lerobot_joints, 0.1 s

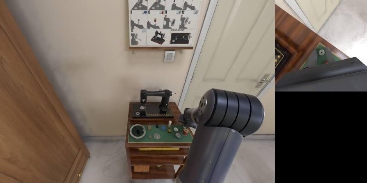R joints 24 29 100 -14 25 24, 497 -221 46, 35 -27 -90, -60 -80 0, 30. Torso joints 356. Base. Head 0 32. Camera 30 153 644, 85 0 -53, 0 -100 0
{"j1.pos": 24.3, "j2.pos": 29.4, "j3.pos": 100.2, "j4.pos": -13.6, "j5.pos": 25.4, "j6.pos": 23.8, "grip.pos": 28, "t1.pos": 356.3, "forward.pos": 0.0, "left.pos": 0.0, "turn_left.pos": 0.0, "pan.pos": 0.1, "tilt.pos": 32.0}

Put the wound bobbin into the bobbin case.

{"j1.pos": 24.1, "j2.pos": 30.0, "j3.pos": 100.4, "j4.pos": -14.2, "j5.pos": 24.5, "j6.pos": 24.6, "grip.pos": 28, "t1.pos": 356.3, "forward.pos": 0.0, "left.pos": 0.0, "turn_left.pos": 0.0, "pan.pos": 0.1, "tilt.pos": 32.0}
